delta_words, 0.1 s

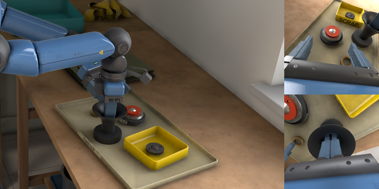R -16 666 1102, 0 100 0, 20 0 -98, 5. L -9 673 1254, 70 46 -55, -62 0 -78, 94. Base. Camera 736, 5 47 88, 99 -11 0

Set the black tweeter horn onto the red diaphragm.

R up 3 tipaway 0 open 8 L right 0 tipaway 0 B500500500
